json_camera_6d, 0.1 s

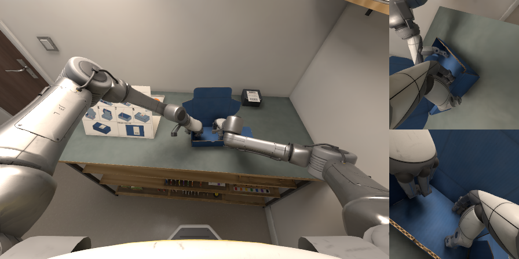R 134 27 863, -5 63 77, -15 -77 62, 67, tips 12 9 133, 24 92 136, 6 91 134, -11 93 131. L -12 23 838, -16 32 94, -98 -14 -12, 23, tips 15 -32 134, 26 -72 136, 7 -70 135, -11 -44 71. Base. Head 0 50. Camera 701, 0 -64 -77
{"right": {"position": [0.134, 0.027, 0.863], "rotation": [-0.988, 0.083, -0.130, -0.146, -0.769, 0.623], "gripper": 0.067, "thumb": [0.012, 0.009, 0.133], "index": [0.024, 0.092, 0.136], "middle": [0.006, 0.091, 0.134], "ring": [-0.011, 0.093, 0.131]}, "left": {"position": [-0.012, 0.023, 0.838], "rotation": [-0.090, 0.939, -0.332, -0.983, -0.137, -0.122], "gripper": 0.023, "thumb": [0.015, -0.032, 0.134], "index": [0.026, -0.072, 0.136], "middle": [0.007, -0.070, 0.135], "ring": [-0.011, -0.044, 0.071]}, "base": [0.000, 0.000, 0.000], "head": [0.000, 0.880]}

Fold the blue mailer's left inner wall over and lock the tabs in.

{"right": {"position": [0.135, 0.036, 0.870], "rotation": [-0.988, 0.080, -0.131, -0.145, -0.768, 0.624], "gripper": 0.066, "thumb": [0.012, 0.011, 0.134], "index": [0.024, 0.092, 0.136], "middle": [0.006, 0.093, 0.136], "ring": [-0.011, 0.093, 0.131]}, "left": {"position": [-0.012, 0.023, 0.839], "rotation": [-0.090, 0.938, -0.335, -0.983, -0.138, -0.123], "gripper": 0.021, "thumb": [0.015, -0.032, 0.134], "index": [0.026, -0.068, 0.135], "middle": [0.007, -0.070, 0.135], "ring": [-0.011, -0.044, 0.071]}, "base": [0.000, 0.000, 0.000], "head": [0.000, 0.880]}
